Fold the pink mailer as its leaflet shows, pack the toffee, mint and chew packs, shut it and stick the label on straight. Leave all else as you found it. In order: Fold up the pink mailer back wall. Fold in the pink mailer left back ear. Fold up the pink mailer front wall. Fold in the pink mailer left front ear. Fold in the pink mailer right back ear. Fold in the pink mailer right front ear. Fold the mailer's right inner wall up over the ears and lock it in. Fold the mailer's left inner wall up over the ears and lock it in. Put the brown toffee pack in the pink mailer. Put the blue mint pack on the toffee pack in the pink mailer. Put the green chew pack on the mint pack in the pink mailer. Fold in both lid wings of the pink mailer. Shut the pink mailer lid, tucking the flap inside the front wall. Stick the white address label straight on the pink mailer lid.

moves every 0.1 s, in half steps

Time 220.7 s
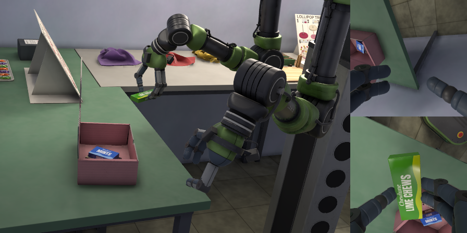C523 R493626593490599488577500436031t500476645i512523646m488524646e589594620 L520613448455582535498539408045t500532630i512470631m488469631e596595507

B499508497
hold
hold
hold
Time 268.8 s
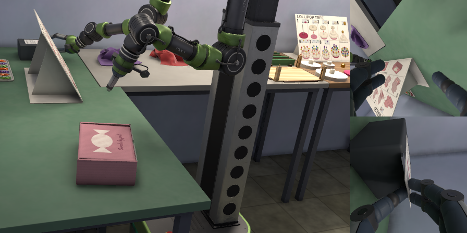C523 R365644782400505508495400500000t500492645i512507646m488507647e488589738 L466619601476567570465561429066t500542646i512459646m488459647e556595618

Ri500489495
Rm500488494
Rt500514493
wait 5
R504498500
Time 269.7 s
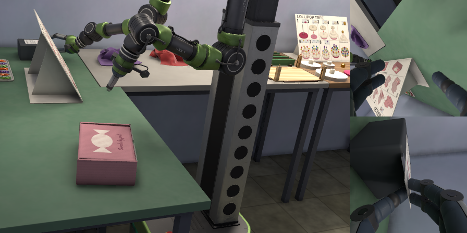C523 R365644782400505508495400500000t500493644i512506646m488506646e488589738 L466619601476567570465561429066t500542646i512459646m488459647e556595618

R510494502
R518490504
R532480508
R542468507
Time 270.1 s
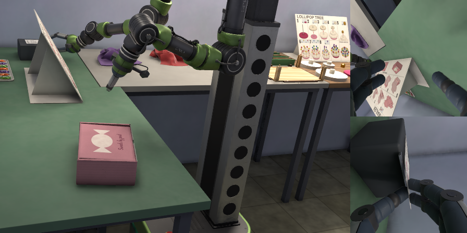C523 R366643783400505508495400500000t500494644i512506646m488506646e490590737 L465619601476567570465561429066t500542646i512459646m488459647e556595618

R553456497
R558446485500500500500
R566438462502500495500
R574434444505500488500
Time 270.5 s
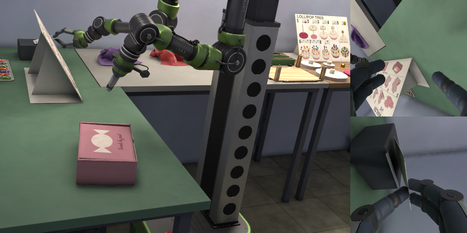C523 R376636781401507508494400500000t500494644i512506646m488506646e500593731 L466619601476567570465561429066t500542646i512459646m488459647e556595618

R586434427509500479500
R598436420514500472500
R611440423517500464500
R619444430518500461500
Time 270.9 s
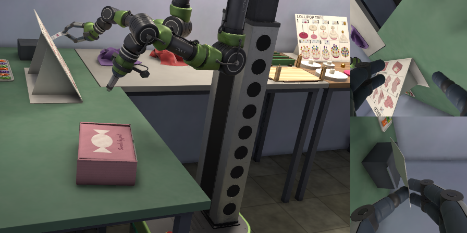C523 R391626768403521508478403494000t500494644i512506646m488506646e517595720 L466619601476567570465561429066t500542646i512459646m488459647e556595618

R624448438518500461500
R620454449516500462500
R603464459514500467500
R581474468510500476500
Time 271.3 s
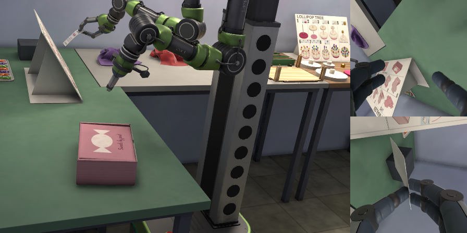C523 R411618759410541512458411485000t500494644i512506646m488506646e531594714 L466619601476567570465561429066t500542646i512459646m488459647e556595618

R550484480506498486500
hold
hold
hold
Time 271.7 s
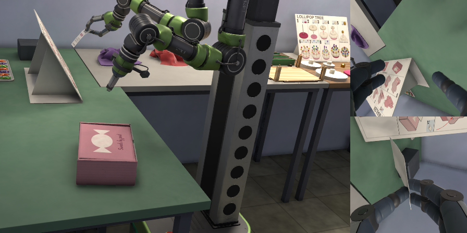C523 R417617757412546512452414482000t500494644i512506646m488506646e535593712 L466619601476567570465561429066t500542646i512459646m488459647e556595617

R503500501500500500500
hold
hold
hold
B499504499
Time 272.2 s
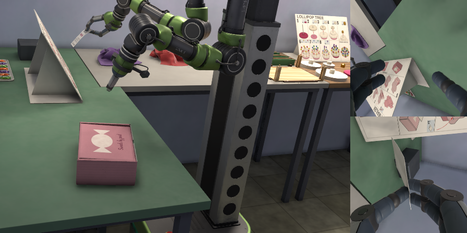C523 R417617757412546512452414482000t500494644i512506646m488506646e535593712 L466619601476567570465561429066t500542646i512459646m488459647e556595617

B497512497
B494521494
B492529492
B490537490
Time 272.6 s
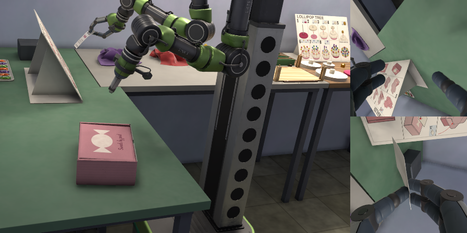C523 R421617754413547513452414483000t500494644i512506646m488506646e541593706 L468619598477568570464561429066t500542646i512459646m488459647e560595611

B488544489
B486550487
B485555485
B484559484
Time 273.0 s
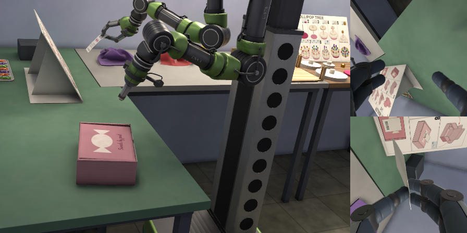C523 R439617739413547517451414485000t500494644i512506646m488506646e555593688 L479619581480567571461561431066t500542646i512459646m488459647e571595592

B483563483
B482565482
B482567482
B482567482
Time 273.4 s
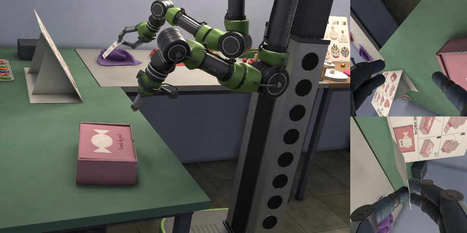C523 R460617721414546522450414488000t500494644i512506646m488506646e572593664 L492619562483567572457561433066t500542646i512459646m488459647e583595568

B482566483
B483564483
B484561484
B485557485
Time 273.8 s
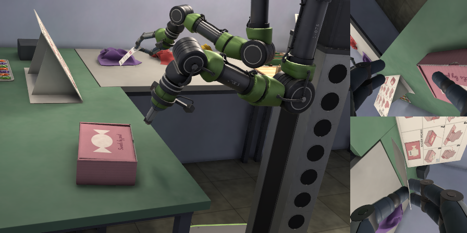C523 R480617702415546526450414490000t500494644i512506646m488506646e589593640 L503619541487567573454561436066t500542646i512459646m488459647e595595543

B486552486
R499500503 B487546487
B489539489
B491532492
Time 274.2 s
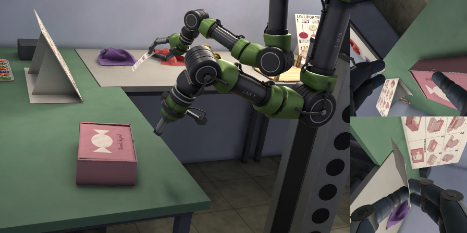C523 R493616687416546530450414492000t500494644i512506646m488506646e600593621 L510619525490567573451561438066t500542646i512459646m488459647e602595524

B493524494
B496515496
B498507498
hold
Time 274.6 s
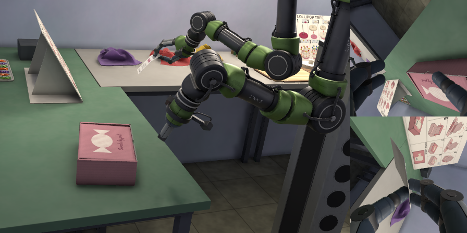C523 R498616682417546531450414493000t500494644i512506646m488506646e603593614 L513619520491567574451561438066t500542646i512459646m488459647e604595517

hold
hold
hold
hold
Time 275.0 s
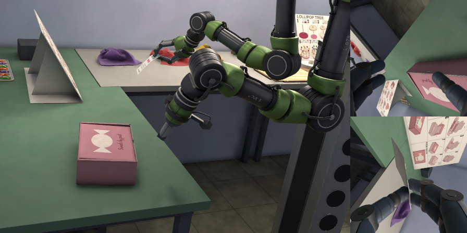C523 R498617683417546531449414493000t500494644i512506646m488506646e603593614 L512619521491567573451561438066t500542646i512459646m488459647e604595517

hold
hold
hold
R490500481499500503500
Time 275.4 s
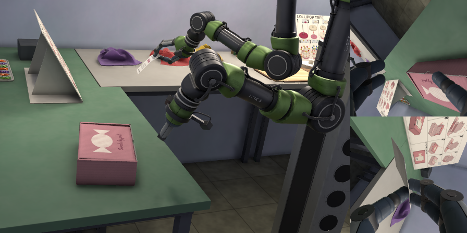C523 R498617682417546531449414493000t500494644i512506646m488506646e604593614 L513619520491567573451561438066t500542646i512459646m488459647e605595517

R474498455
R451498422498500505500
R435496396499500507500
R424496380498500510500
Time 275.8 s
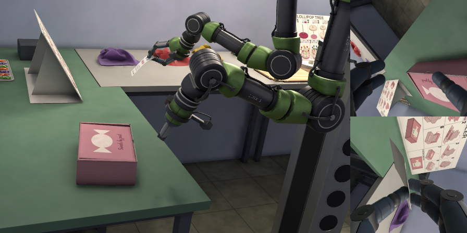C523 R491617672416545531451413494000t500494644i512506646m488506646e606593618 L513619520491567573451561438066t500542646i512459646m488459647e605595517

R420496372498500510500
R419498371498500510500
R419496371497500511500
R421498370497500511500t500512494i500489495m500488494
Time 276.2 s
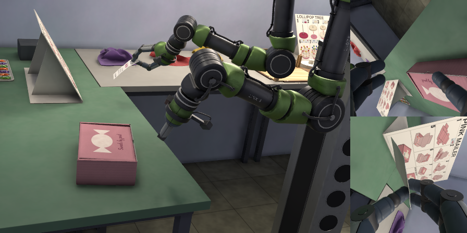C523 R477616651414540531456410494000t500494644i512506646m488506646e602594625 L513619520491567573451561438066t500542646i512459646m488459647e604595517

R423496369497500511500 L498500501
R435498362498498510500 L476500502499502494500
R455500356498498510500 L445502502497502486500
R482504351498498510500 L400504504495504473500
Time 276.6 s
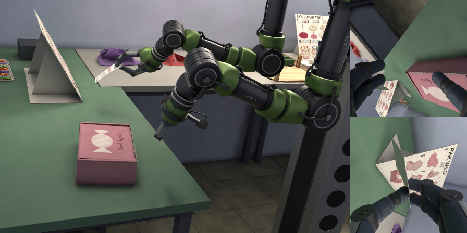C523 R466616631412536531461408495000t500494644i512506646m488506646e591595627 L510619520493568573451562438066t500542646i512459646m488459647e600595516

R503506349497500511500 L364506505492506464500
R519508349496500509500 L341506508490506460500
R526506350498500508500 L336504508489506458500
R532508351498498510500 L355502509489506463500
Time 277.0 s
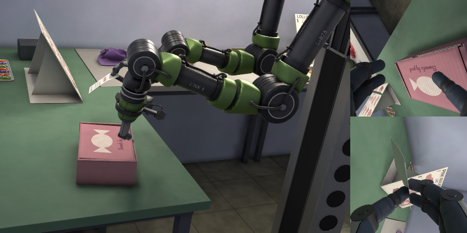C523 R466617603410531531467406497000t500494644i512506646m488506646e586595625 L485621521512571570464569437066t500542646i512459646m488459647e568587510

R534508352498498510500 L381500507490504469500
R534508352497500511500 L415500507493502479500
R533508351497500511500 L441500504494502485500
R531512350498500510500 L468500504
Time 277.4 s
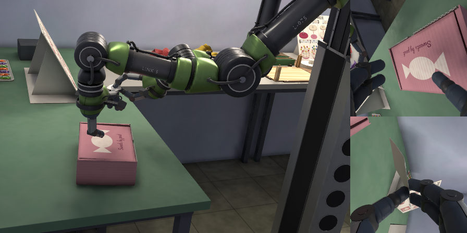C523 R471619578409526531472404498000t500494644i512506646m488506646e580595619 L468621522525570567474571435066t500542646i512459646m488459647e545573509

R527516352498500508500 L487498500
R520522364498500508500
R516524382
R512522408498498505500
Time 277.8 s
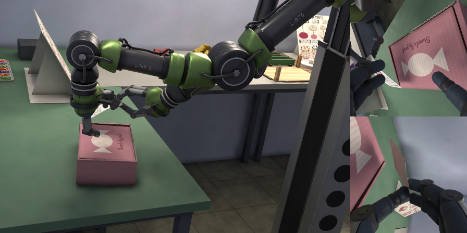C523 R475622555408521532477403499000t500494644i512506646m488506646e574592607 L466621522526571566475571434066t500542646i512459646m488459647e542571509

R509518427
R506514447497498504500
R504510461
R504506478
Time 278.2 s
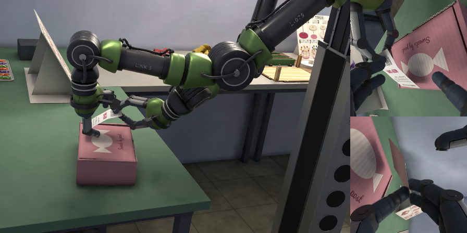C523 R476625544407519531479402499000t500494644i512506646m488506646e571590599 L466621522526571566475571434066t500542646i512459646m488459647e542571509

L501498502
hold
hold
hold
hold
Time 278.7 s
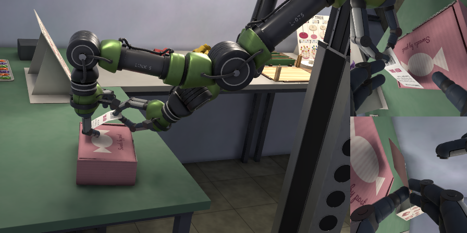C523 R476626543407519531479402499000t500494644i512506646m488506646e570589598 L466621522526571566475571434066t500542646i512459646m488459647e542571509

hold
hold
R500500504
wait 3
R503498501
hold
hold
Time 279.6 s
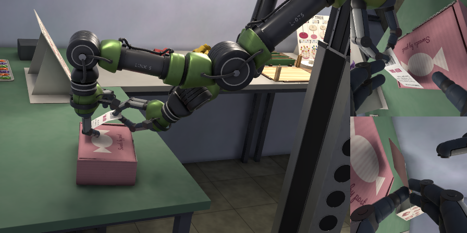C523 R476626543407519531479402499000t500494644i512506646m488506646e570589598 L466621522526571566475571434066t500542646i512459646m488459647e542571509

R504506503503500501500
R507514505505498502500
R509520504508498502500
R511522503508498502500
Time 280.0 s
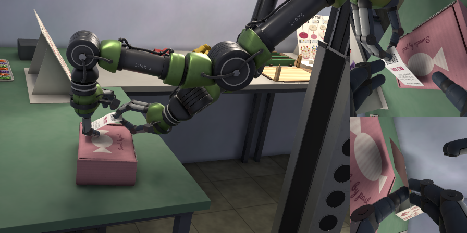C523 R477628543406518531480402496000t500494644i512506646m488506646e570589598 L466621522526571566475571434066t500542646i512459646m488459647e542571509

R509518504507498501500
R506512503
hold
hold
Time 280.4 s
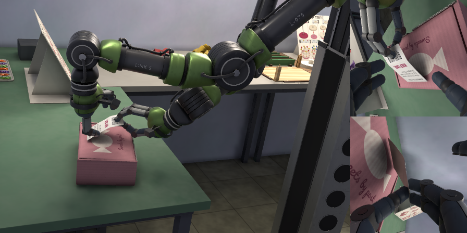C523 R477630543406517530480402493000t500494644i512506646m488506646e571589598 L466621522526571566475571434066t500542646i512459646m488459647e542571509

R503500501
hold
hold
hold
R503502501t500516491i500485492m500484492 L505500509
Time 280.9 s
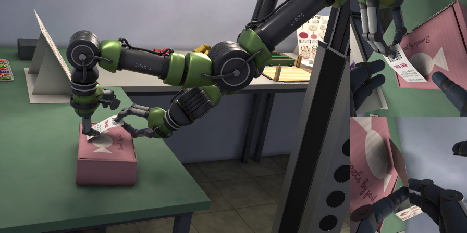C523 R477630543406517530480402493000t500494644i512506646m488506646e571589598 L466621522526571566475571434066t500542646i512459646m488459647e542571509

R503506501502498499500t500517491i500484492 L506504520500498500500
R503508501502498495500m500483492 L505508531
R505508502502498490500t500517491 L505510538
R508510502503500485500 L504512546
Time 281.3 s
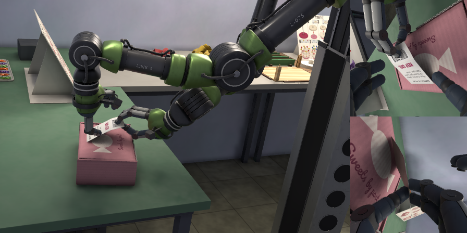C523 R478632543407520530477403492000t500494644i512506646m488505646e571589598 L467623527525571566475571434066t500542646i512459646m488459647e543572510

R511512503504500478500 L505514552
R509512504505500472500 L506518558
R508512502505500470500 L507520560
R505510502504500478500 L507520555
